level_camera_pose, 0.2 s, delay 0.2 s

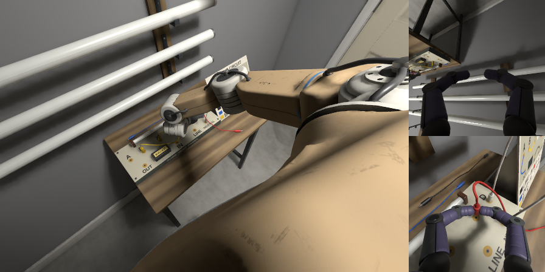R -50 607 546, 19 56 80, 98 0 -22, 6, tips 0 -12 130, 0 11 131. L -478 434 -61, -19 77 61, -95 0 -30, 24, tips 0 21 130, 0 -20 130. Base. Head -42 56. Camera 1445, 0 83 56, 100 0 0
R488652387519556580598500478006t500500500i500500500 L381609235481577561405500470024t500500500i500500500 B500500500 E500500

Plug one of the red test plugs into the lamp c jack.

R488653386518556580598500478000t500507496i500487493 L380609235481577561404500470024i500500501
